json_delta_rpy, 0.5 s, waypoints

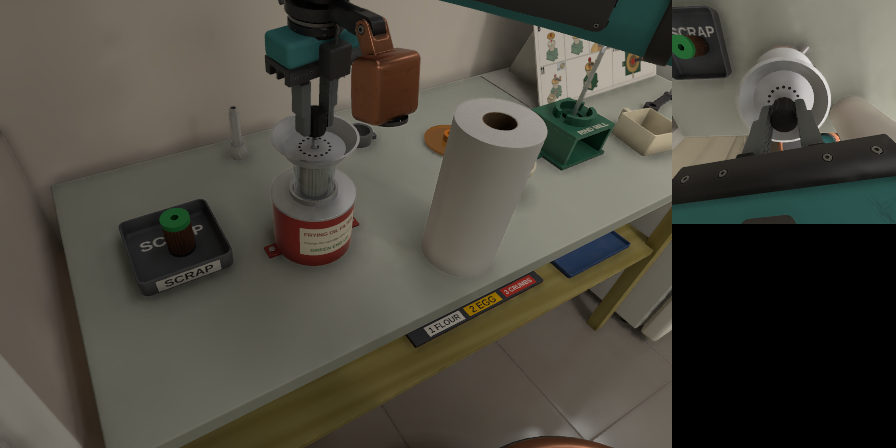R 488 466 216, 1 0 -100, 58 -81 0, 28. Camera -35 499 541, 71 -9 -70, -9 -100 5

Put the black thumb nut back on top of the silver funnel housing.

{"arm": {"position": {"x": 0.0, "y": -0.4, "z": -18.8}, "rotation": {"roll": 0.1, "pitch": 0.5, "yaw": 0.0}, "grip": 0.00}}
